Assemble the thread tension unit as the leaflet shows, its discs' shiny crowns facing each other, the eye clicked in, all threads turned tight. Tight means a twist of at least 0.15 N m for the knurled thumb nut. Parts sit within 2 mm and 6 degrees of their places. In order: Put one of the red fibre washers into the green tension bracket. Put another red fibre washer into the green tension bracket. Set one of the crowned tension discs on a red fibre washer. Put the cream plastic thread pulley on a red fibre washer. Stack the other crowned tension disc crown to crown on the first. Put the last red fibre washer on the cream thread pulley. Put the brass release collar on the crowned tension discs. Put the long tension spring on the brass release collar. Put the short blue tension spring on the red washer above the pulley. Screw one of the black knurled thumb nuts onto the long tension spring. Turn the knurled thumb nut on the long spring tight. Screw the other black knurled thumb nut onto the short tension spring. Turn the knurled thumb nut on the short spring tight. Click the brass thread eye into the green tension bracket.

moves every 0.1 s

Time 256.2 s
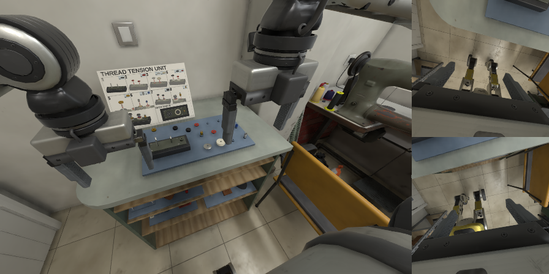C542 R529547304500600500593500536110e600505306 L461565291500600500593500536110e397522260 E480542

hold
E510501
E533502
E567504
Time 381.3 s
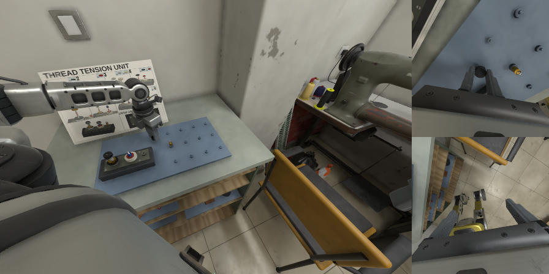C545 R578546260500600500587500452110e625504207 L448606354500600500586500449025e399536304 E530545

L491476479500448500500
L490479477500443500500
L490483476499442500500
L490485476499441499500e487492478
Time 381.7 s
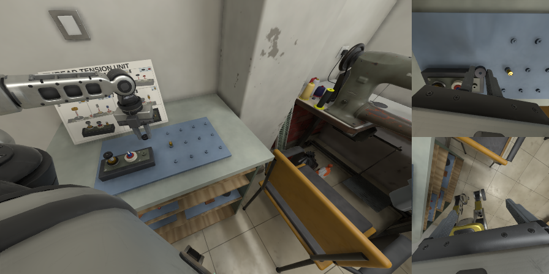C545 R578546260500600500587500452110e625504207 L444597344500600500596500527025e393531295 E530545

L490487476500441500500e488494476
L490488476500441500500
L490491476499441500500
L490493477500443500500
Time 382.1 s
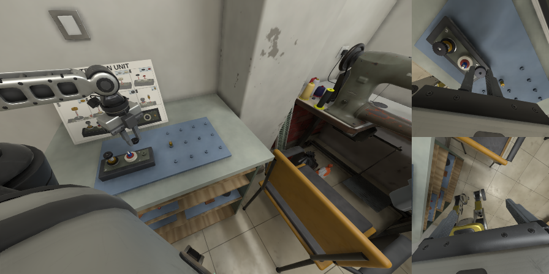C545 R578546260500600500587500452110e625504207 L440592334500600500540500592025e389527284 E530545

L491495479500450500500
L493498483500459500500e494496480
L496501489499472500500
L497503494499483500500
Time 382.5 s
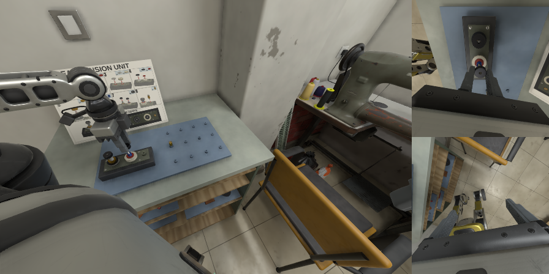C545 R578546260500600500587500452110e625504207 L437591326500600500480500598025e387525276 E530545

L498503497500492500500
hold
hold
L500500500500500500500
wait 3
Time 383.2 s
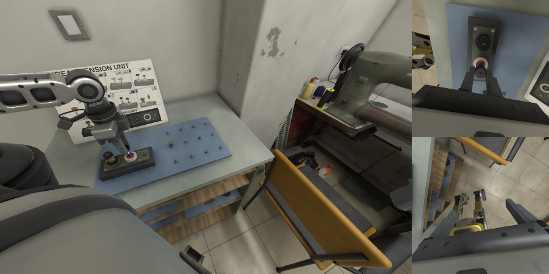C545 R578546260500600500587500452110e625504207 L437591325500600500473500596025e387524275 E530545

L500503500
L500507500
L501509500
L501508501
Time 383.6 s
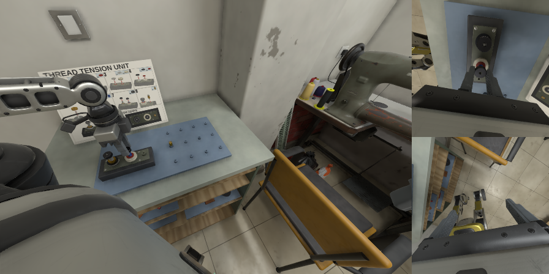C545 R578546260500600500587500452110e625504207 L437594325500600500473500596025e387524276 E530545

L500505501
hold
L500501500
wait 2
L500501500500518500500
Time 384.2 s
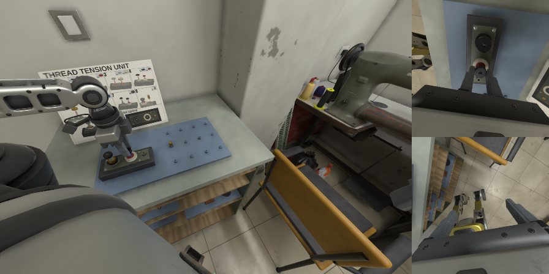C545 R578546260500600500587500452110e625504207 L437595326500600500473500596025e387524276 E530545

L500501500500537500500
L500501500500550500500e499501499
L500501500500557500500
L500501500500560500500
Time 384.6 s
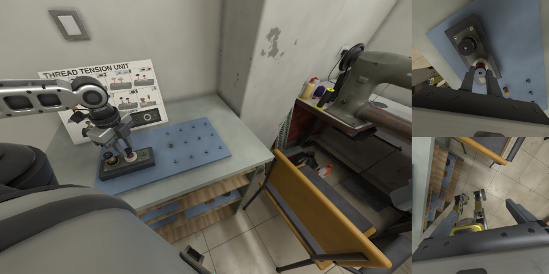C545 R578546260500600500587500452110e625504207 L437595326500600500539500592025e387524276 E530545

L500501500500561500500
L500501500500561500500e500502500
L500501500500561500500
L500501500500561500500
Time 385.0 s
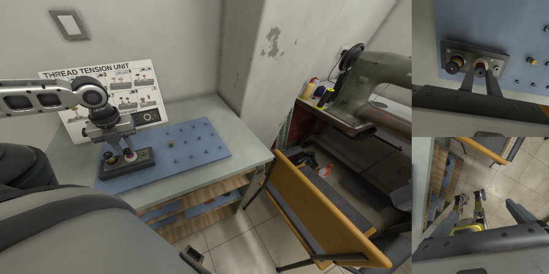C545 R578546260500600500587500452110e625504207 L437595326500600500597500526025e387524276 E530545

L500501500500560500500
L500501500500560500500e500501500
L500501500500560500500
L500501500500561500500
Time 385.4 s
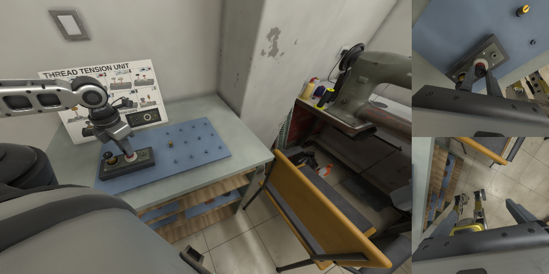C545 R578546260500600500587500452110e625504207 L437595326500600500581500441025e387524276 E530545

L500501500500561500500
L500501500500560500500e500502500
L500501500500560500500
L500501500500560500500
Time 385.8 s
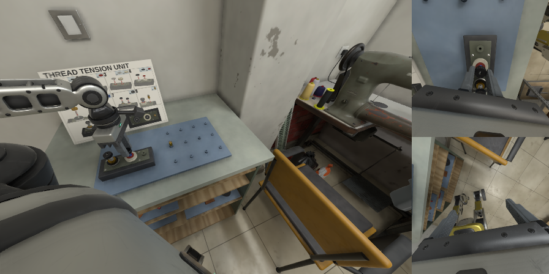C545 R578546260500600500587500452110e625504207 L437595326500600500504500400025e387524276 E530545

L500501500500560500500
L500501500500560500500e500502500
L500501500500560500500
L500501500500560500500
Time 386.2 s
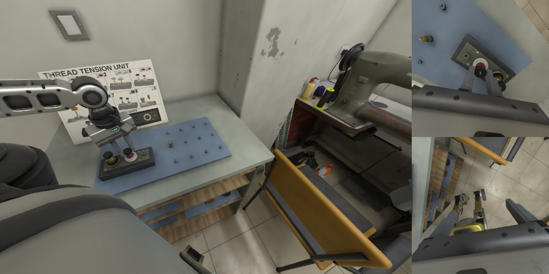C545 R578546260500600500587500452110e625504207 L437595326500600500425500434025e387524276 E530545

L500501500500560500500
L500501500500561500500e499501499
L500501500500558500500
L500501500500542500500
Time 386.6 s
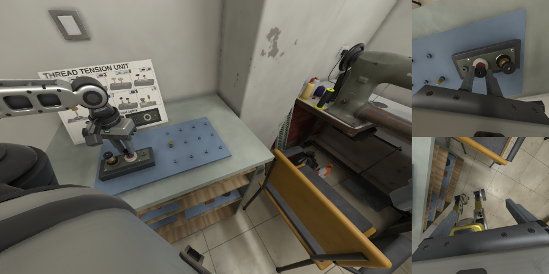C545 R578546260500600500587500452110e625504207 L437595326500600500401500517025e387524276 E530545

L500501500500524500510
L500501500500511500500
hold
hold
